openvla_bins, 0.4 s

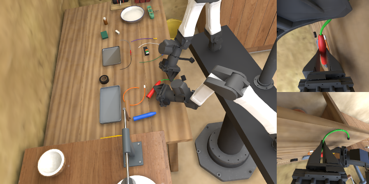R 182 -67 1319, -29 85 45, 38 53 -76, 3. L 94 -20 1276, -80 -6 60, 43 65 63, 21. Camera 1088, -14 -56 -81

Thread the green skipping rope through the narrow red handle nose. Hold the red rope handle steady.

113 120 128 141 124 77 0 128 128 128 128 128 128 38
